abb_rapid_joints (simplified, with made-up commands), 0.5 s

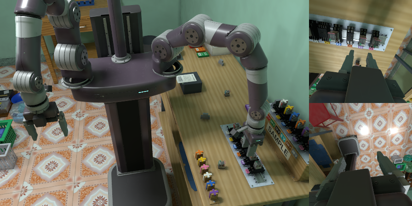R joints 20 -10 41 116 0 34 -20, 306 -277 324, 0 0 -100, 0 -100 0, 94. L joints 46 53 22 89 -1 15 43, 339 478 106, 1 1 -100, 100 -4 1, 39. Torso joints 856. Base. Camera 985 2 985, -75 10 -65, 16 99 -3
T_ROB_R: MoveAbsJ [20.1,-10.3,41.2,115.6,-0.2,33.6,-19.9], v10, fine, tool0;
T_ROB_R: g_MoveTo 94.0;
T_ROB_L: MoveAbsJ [45.9,53.3,22.1,88.6,-1.0,15.2,42.9], v10, fine, tool0;
T_ROB_L: g_MoveTo 38.7;
Set_torso [856.2];
Set_base [0.0,0.0,0.0];

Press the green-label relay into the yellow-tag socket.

T_ROB_R: MoveAbsJ [20.0,-10.3,41.2,115.6,-0.1,33.6,-19.9], v10, fine, tool0;
T_ROB_L: MoveAbsJ [34.6,50.3,29.9,97.0,4.2,2.9,39.5], v300, fine, tool0;
Set_base [0.2,0.0,0.0];
